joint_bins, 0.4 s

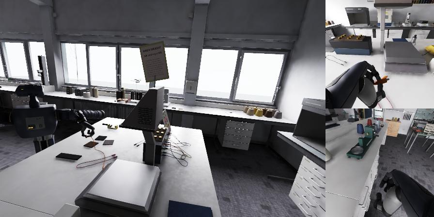R joints 132 88 -109 130 -108 84 -78, 458 -360 221, 30 37 -88, 64 -76 -11, 7, tips 18 31 106, 18 63 108, 7 43 74, -10 40 66, -21 39 59. L joints 89 71 -72 116 -130 90 -61, 572 382 229, 54 -22 -81, -37 -93 0, 1, tips 18 -34 106, 19 -56 107, 7 -45 63, -10 -43 56, -22 -42 51. Torso joints 720. Base. Camera 1700 332 761, -81 53 -25, 53 84 7

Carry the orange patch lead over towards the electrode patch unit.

128 128 128 128 128 128 128 18 128 128 128 128 128 128 128 128 128 128 128 128 128 128 128 156 149 160 153 168 154 124 1 128 126 128 128 129 129 128 128 127 128 128 128 128 128 127 128 128 128 128
